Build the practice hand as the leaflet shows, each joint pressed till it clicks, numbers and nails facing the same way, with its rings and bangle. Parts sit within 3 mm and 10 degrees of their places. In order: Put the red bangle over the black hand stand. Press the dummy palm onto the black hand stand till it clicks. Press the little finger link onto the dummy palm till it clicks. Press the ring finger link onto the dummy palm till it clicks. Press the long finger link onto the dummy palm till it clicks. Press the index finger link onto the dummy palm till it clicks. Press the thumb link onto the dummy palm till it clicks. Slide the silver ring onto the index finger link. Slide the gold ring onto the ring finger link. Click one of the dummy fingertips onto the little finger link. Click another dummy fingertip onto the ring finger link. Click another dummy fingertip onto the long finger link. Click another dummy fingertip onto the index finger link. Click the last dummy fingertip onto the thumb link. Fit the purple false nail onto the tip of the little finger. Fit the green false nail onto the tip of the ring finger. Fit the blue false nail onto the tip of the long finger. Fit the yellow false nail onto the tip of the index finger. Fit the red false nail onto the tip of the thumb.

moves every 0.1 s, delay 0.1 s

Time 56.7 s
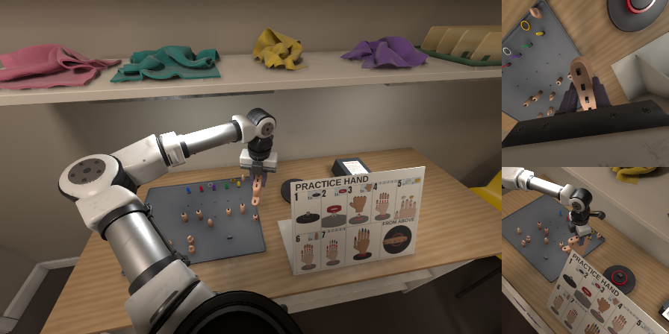C542 R508618360499600499594500467027e434564311

R518503521500537500500
R518504521501537500500
R518504521501538499500
R519504521500538500500
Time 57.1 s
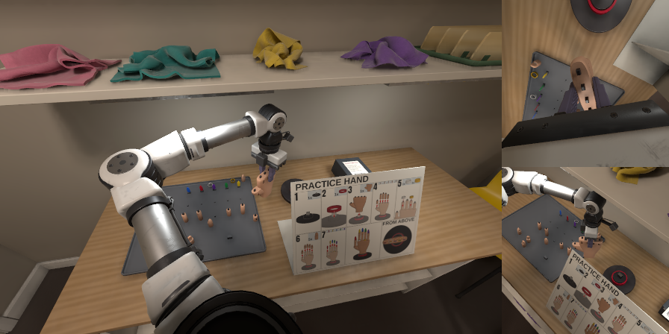C542 R515619369499600500563500423027e443567319

R519503519500537500500
R521503516500535500500
R525502514501525500500
R529501512501513500500
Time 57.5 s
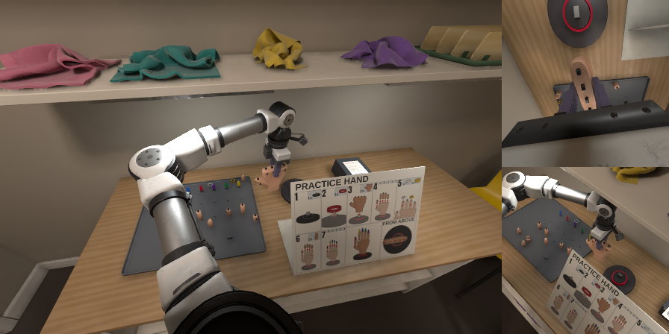C542 R524621376499600499517499401027e453569325

R533500509
R536500506500501500500
R537500505
R536500504
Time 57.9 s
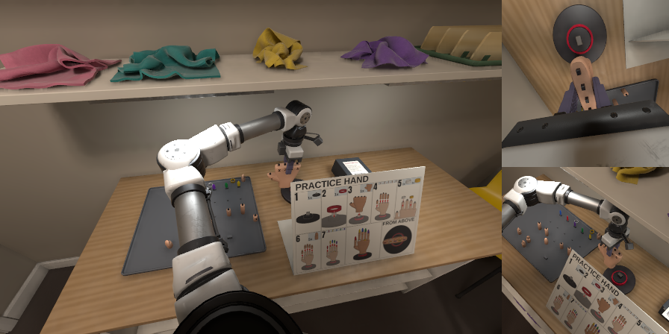C542 R536621380499600500510500400027e462569330

R532499503
R526499502
R515499501
hold
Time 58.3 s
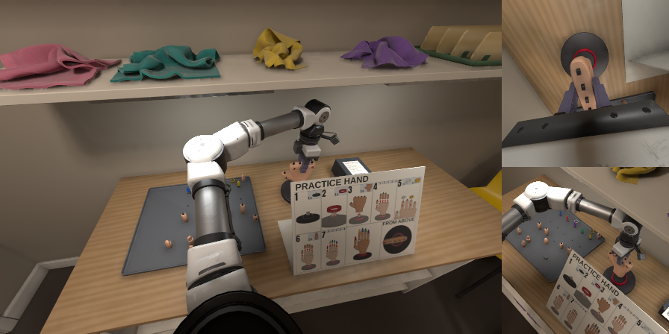C542 R551621381499600500510500400027e475569334

hold
hold
hold
hold
hold
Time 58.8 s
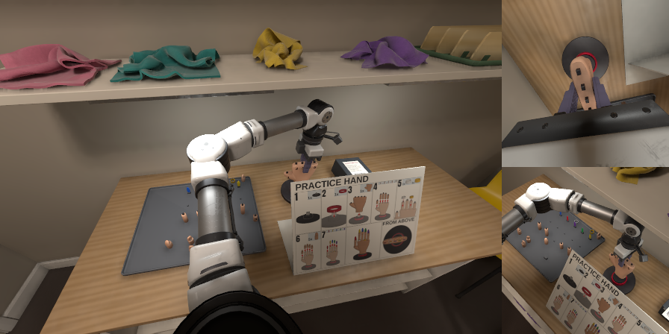C542 R551621381499600500510500400027e475569334

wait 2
R500501500
R500503499
R500505499
R500505500
R500505500
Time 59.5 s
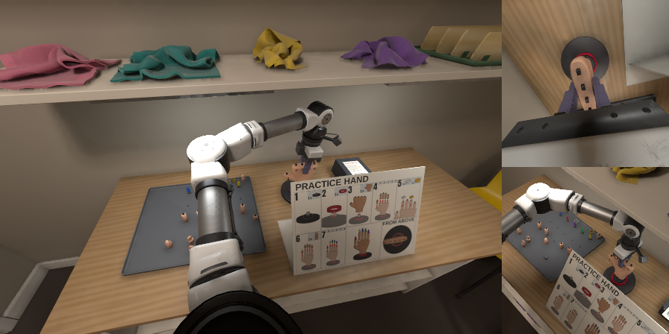C542 R551623381499600500510500400027e475570334

R500505500
R500507499
R500510500
R500507500
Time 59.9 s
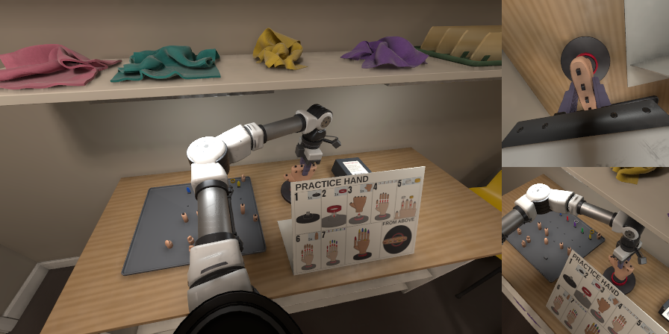C542 R551626381499600500510500400027e474571334

R500505499
R500505499
R500506499
R500506500
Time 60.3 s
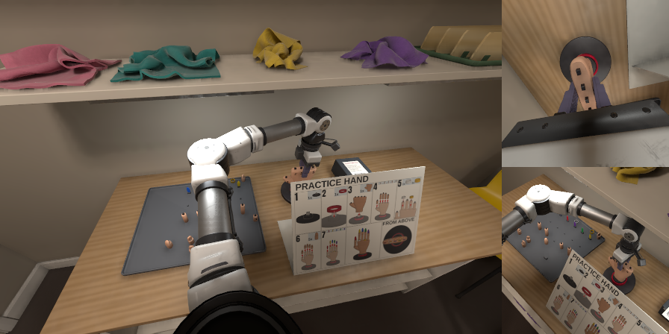C542 R551628381499600500510501400027e474572334

R500507499
R500510500
R500512500
R500514500
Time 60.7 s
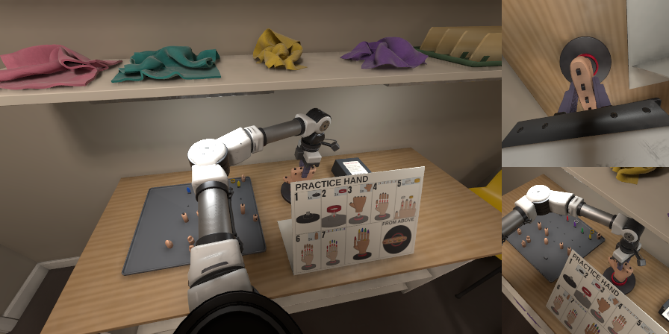C542 R551628381499600500510501400027e475572335

R500517500
R500519499
R500501501
R500501500
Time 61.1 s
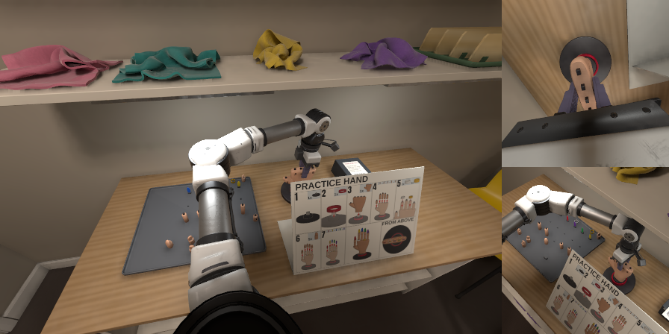C542 R551628382499600500510500400027e475572335

hold
hold
hold
hold
R500501499
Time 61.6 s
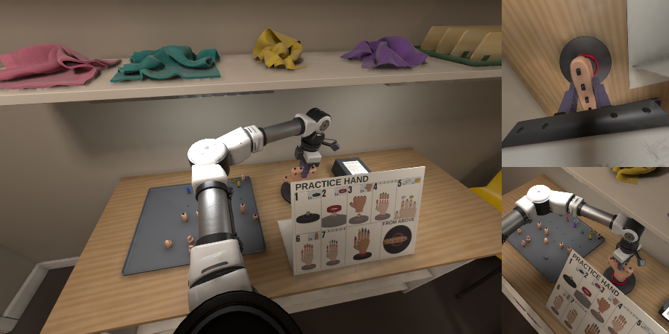C542 R551628381499600500510500400027e474572334

R500501499500500500517
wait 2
R500500500
R500497500
R499486500
